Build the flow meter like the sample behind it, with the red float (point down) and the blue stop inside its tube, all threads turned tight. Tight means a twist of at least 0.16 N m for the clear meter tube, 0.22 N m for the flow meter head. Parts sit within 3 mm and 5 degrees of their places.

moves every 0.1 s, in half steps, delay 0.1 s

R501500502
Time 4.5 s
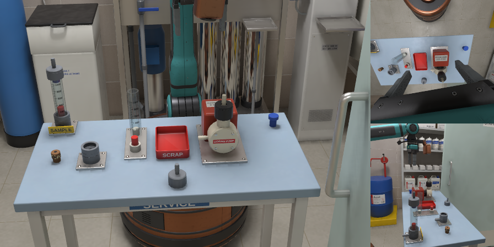C530 R510615564500600500597500525110

E503510
E509536
E518569
E526596
E529606
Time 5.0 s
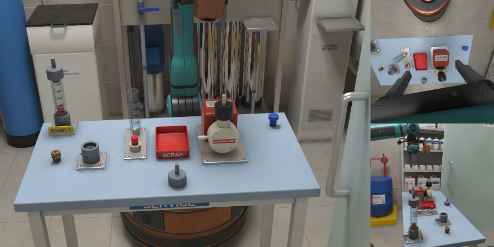C530 R509614564500600500597500524110

E525594
E517564
hold
hold
hold
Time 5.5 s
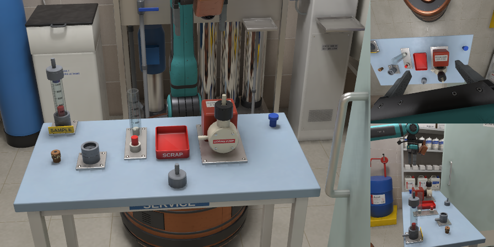C530 R510614564500600500597500524110

hold
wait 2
R493514494498508500460
R484530483494518500460
R463556464484538498460
R448578448469558500470
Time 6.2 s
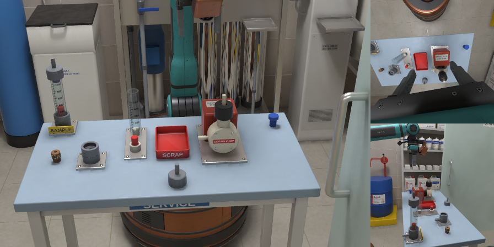C530 R508616563501600499598500521074

R433594435453582503500
R423598428439598510500
R422594432437602519500
R425586440440600526500
R427584446450598531500
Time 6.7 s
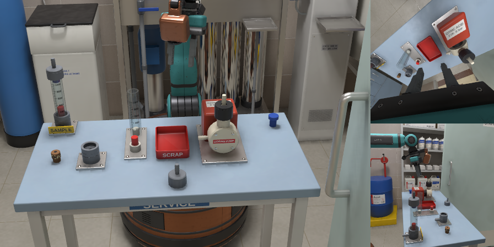C530 R495634550488595471594501465044

R428584451461598533500
R424590455471602532500
R421602455483604523500
R421608458491600516500
R429606467496584507500
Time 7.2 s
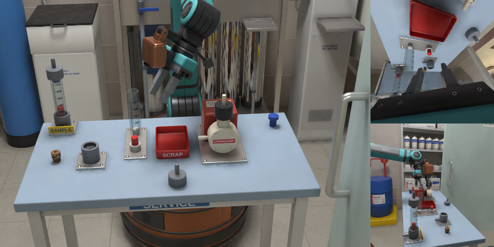C530 R479652539447580472547500412044

R442592477499562504500
R461568489500536502500
R474546496
R490524501
hold
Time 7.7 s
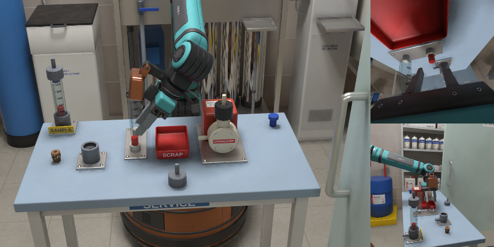C530 R467670534438578495507500400044

hold
hold
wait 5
R496510502
R490522499500502500500
R484534499
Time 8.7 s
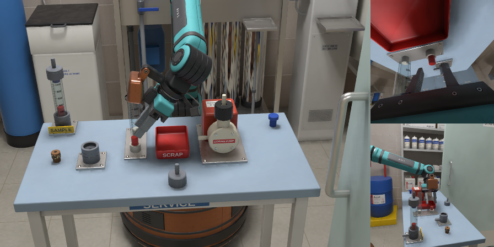C530 R466672534438578496507500400044

R484536499
R488530501
R492522504
hold
hold
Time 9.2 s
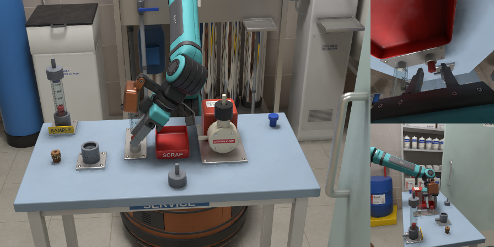C530 R463679533438578496506500400044

hold
R502500502500500500468
hold
hold
hold
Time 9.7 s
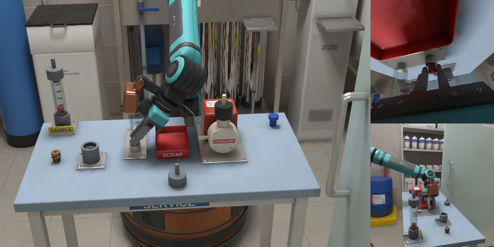C530 R463679533438578496506500400018

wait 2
R502484502
R500464502
R500434502
R496410500500498502500
R482388495500486502500
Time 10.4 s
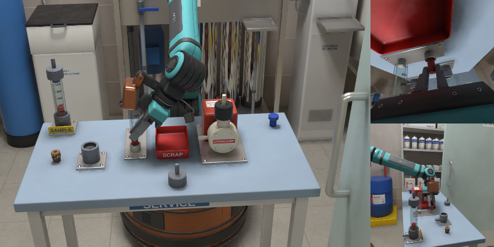C530 R463672533438578496506500400018

R465376486500470502500
R452388478500440500500
R447408473500412500500
R451436471498398500500
R454454473497398501500
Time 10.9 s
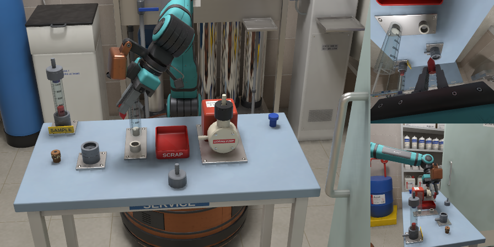C530 R456652530441579480533501406018

R457472475497406501500
R458486476497414500500
R456498476497420500500
R453508479497424500500
R450534480497438499500
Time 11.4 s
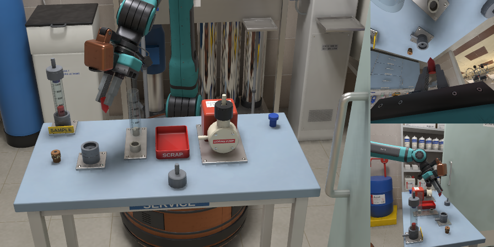C530 R446646523470579446587501452018

R447562481498456501500
R456584486498476501500
R473588494
R489572499500496500500
R497554503
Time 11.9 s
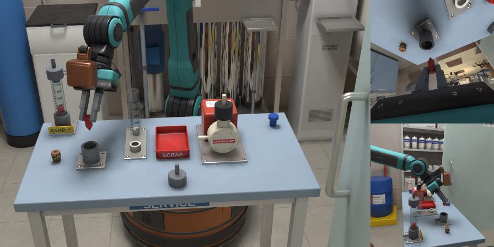C530 R437658520484578439597500475018

R501530504
hold
hold
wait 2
R500508502
R500518502
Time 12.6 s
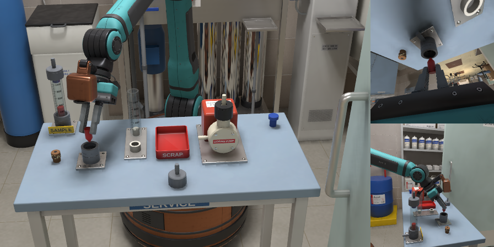C530 R436665520485578440597500475018

R500528502
R500530502
R502528501
R502522501
R502516501
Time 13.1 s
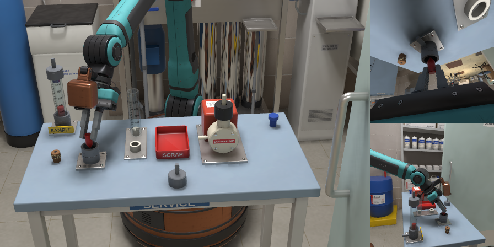C530 R436670520485578440597500475018

R500512502
hold
hold
hold
R502502501500500500518
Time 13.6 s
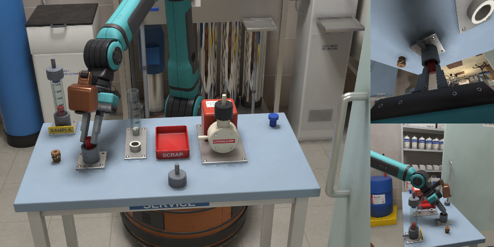C530 R436672520485578440597500475018

hold
hold
hold
hold
hold
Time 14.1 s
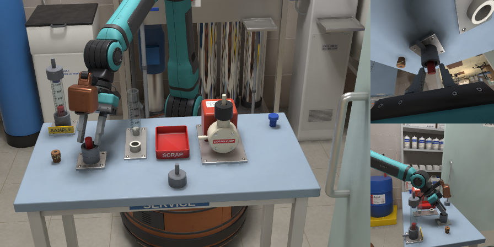C530 R436672520485578440597500475036

R501484504
R503464503498496500520
R511434510498482500500
R523412519500464500500
R541402536504440501500
R558406553506420501500
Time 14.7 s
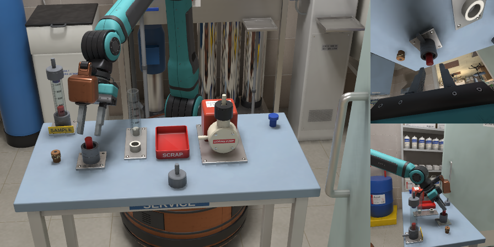C530 R438664521489578438599500483036

R570418569520408504500
R575430581538400509500
R574446590555400524500
R568458596566404536500
R562468596563412545500
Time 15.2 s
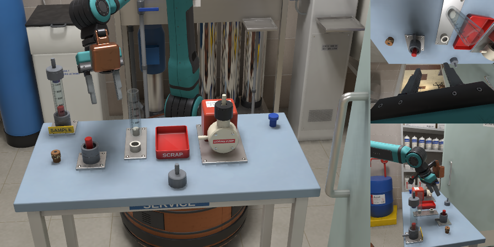C530 R451648534519588457589502545056

R559476594555422548500
R549494580540438539500
R538512562525454529500
R525530538513470515500
R514534522
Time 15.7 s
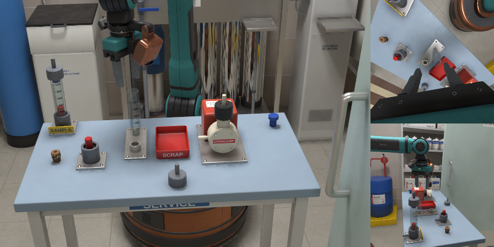C530 R462644551503600497554501584056

R506528510
hold
hold
hold
hold
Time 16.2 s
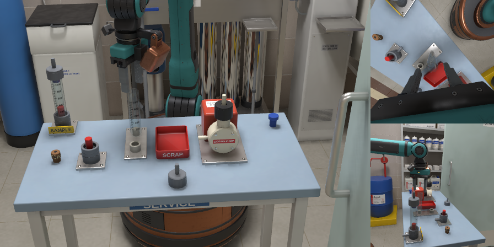C530 R463649553500600500548500588056

R503512501
R503524501
R503538501
R503544501
R503542501
R503538501
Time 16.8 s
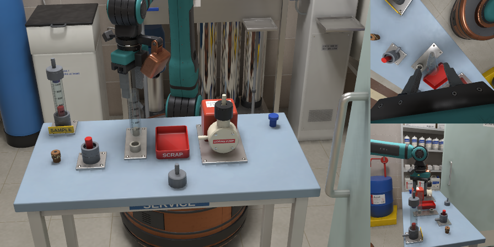C530 R464654553500600500548500588056

R502528504
R502520504
hold
hold
hold
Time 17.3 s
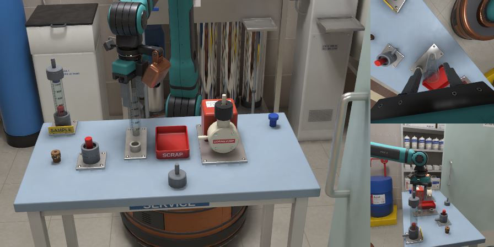C530 R464660553500600500548500588056

R501500502501500502467
hold
hold
R502500504
hold
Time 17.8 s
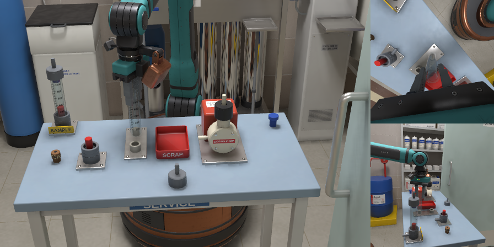C530 R464660553499600500548500588031

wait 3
R501484502
R501466502
R500438500500494500500
R495418496500484500500
R482404478500456500500
